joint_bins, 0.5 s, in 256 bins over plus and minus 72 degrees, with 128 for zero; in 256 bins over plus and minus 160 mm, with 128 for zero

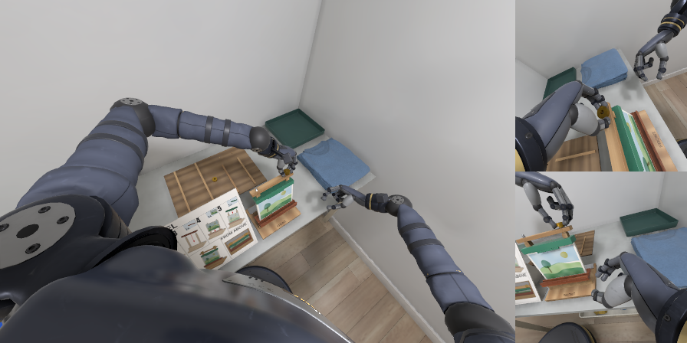R joints 28 33 -39 69 104 -60 -24, 498 -123 944, -44 62 -65, 82 58 0, 25, tips 16 27 124, 23 68 126, 7 67 125, -10 40 66, -22 39 60. L joints 76 42 -100 106 53 -41 54, 515 67 1040, -12 -17 -98, -88 48 3, 20, tips 15 -29 124, 24 -64 125, 6 -65 125, -10 -40 59, -21 -40 54. Torso joints 886. Base. Head 22 55. Camera 117 28 1586, 53 22 -82, 38 -93 0

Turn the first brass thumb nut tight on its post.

128 128 128 128 128 128 128 67 128 128 128 128 128 128 128 128 128 128 128 128 128 128 128 113 120 148 133 105 82 177 78 129 138 130 129 121 129 128 121 129 128 128 129 128 128 128 128 128 128 128 128 128
